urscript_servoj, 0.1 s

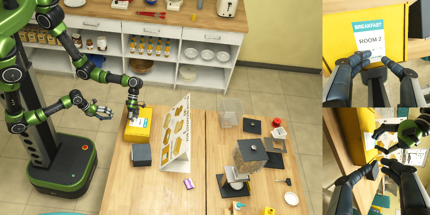R joints -39 -18 121 -16 -78 33, 470 -35 972, 93 10 -35, 34 3 94, 20, tips 0 -20 145, 12 18 146, -12 18 147. L joints -11 23 78 47 -90 94, 609 19 927, 10 -14 -98, -16 -98 12, 23, tips 0 20 145, 12 -19 146, -12 -21 148. Torso joints 703. Base. Camera 904 -1119 2395, -7 65 -76, 98 18 6
servoj([-0.6885, -0.3106, 2.1074, -0.2849, -1.3582, 0.5833]) # right
rq_move(214) # right
set_thumb([0.000, -0.020, 0.145]) # right
set_index([0.012, 0.018, 0.146]) # right
set_middle([-0.012, 0.018, 0.147]) # right
servoj([-0.1932, 0.4009, 1.3533, 0.8142, -1.5760, 1.6454]) # left
rq_move(209) # left
set_thumb([0.000, 0.020, 0.145]) # left
set_index([0.012, -0.019, 0.146]) # left
set_middle([-0.012, -0.021, 0.148]) # left
set_torso([0.703])
set_base([0.000, 0.000, 0.0000])

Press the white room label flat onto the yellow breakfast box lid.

servoj([-0.6896, -0.3107, 2.1070, -0.2857, -1.3579, 0.5845]) # right
rq_move(213) # right
servoj([-0.1105, 0.3528, 1.5430, 0.8399, -1.7313, 1.6966]) # left
rq_move(211) # left
set_thumb([0.000, 0.019, 0.145]) # left
set_index([0.012, -0.019, 0.147]) # left
set_middle([-0.012, -0.019, 0.147]) # left
